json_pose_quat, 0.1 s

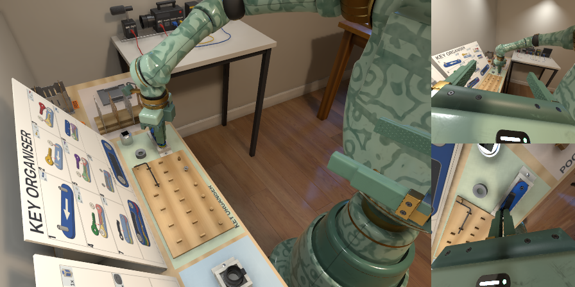R 452 -444 46, 0 -1 -100, -68 -74 1, 5. L 341 17 354, 21 -97 -7, -97 -21 -12, 110. Base. Camera 613 134 577, -37 -63 -69, -87 50 1
{"right": {"position": [0.452, -0.444, 0.046], "rotation": [0.005, 0.932, -0.362, 0.003], "gripper": 0.005}, "left": {"position": [0.341, 0.017, 0.354], "rotation": [0.393, 0.540, -0.493, 0.557], "gripper": 0.110}, "base": [0.000, 0.000, 0.000]}

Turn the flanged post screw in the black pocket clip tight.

{"right": {"position": [0.451, -0.445, 0.047], "rotation": [0.004, 0.932, -0.362, -0.001], "gripper": 0.015}}
